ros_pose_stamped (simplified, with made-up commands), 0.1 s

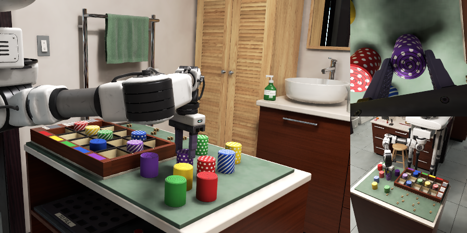R 687 -143 73, 0 0 -100, 9 100 0, 48. Base. Camera -63 -834 405, 70 69 -22, 71 -71 3
pose: {position: {x: 0.6867, y: -0.1431, z: 0.0726}, orientation: {x: -0.045, y: -0.999, z: -0.002, w: 0.000}}
gripper: {position: 0.0476}
base: {forward: 0.0000, left: 0.0000, turn_left: 0.000}

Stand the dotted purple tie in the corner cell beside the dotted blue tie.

pose: {position: {x: 0.6868, y: -0.1417, z: 0.0936}, orientation: {x: -0.045, y: -0.999, z: -0.002, w: 0.000}}
gripper: {position: 0.0446}
base: {forward: -0.0001, left: -0.0002, turn_left: 0.000}
